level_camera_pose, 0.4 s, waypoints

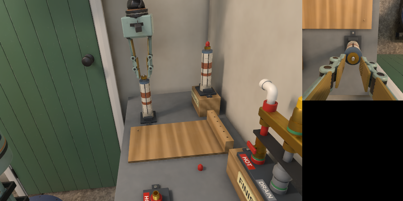R -60 291 843, 0 100 0, -100 0 9, 36. Base. Camera 534, -4 46 89, 100 9 0
R485573461500600500400500509036 B500500500

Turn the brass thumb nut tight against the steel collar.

R483573460500600500416500446037
